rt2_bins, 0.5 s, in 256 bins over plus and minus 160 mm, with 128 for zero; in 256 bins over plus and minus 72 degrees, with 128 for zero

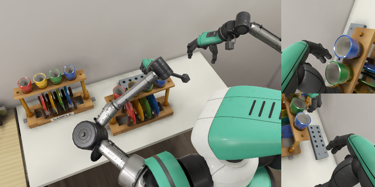R 459 -163 1166, -1 -2 -100, 71 70 -2, 80, tips 15 -1 124, 24 94 125, 6 94 125, -10 40 66, -21 39 60. L 481 66 1105, 17 28 -95, -86 51 0, 64, tips 15 -7 125, 24 -86 126, 6 -85 126, -10 -42 59, -21 -40 53. Base. Camera -152 387 1946, 55 -25 -80, -40 -92 2

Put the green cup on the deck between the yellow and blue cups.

0 128 128 128 128 128 128 42 128 128 128 128 128 128 128 128 128 128 128 128 128 128 128 106 156 168 128 128 128 42 128 130 128 128 125 128 128 125 128 128 129 132 128 128 131 128 128 128
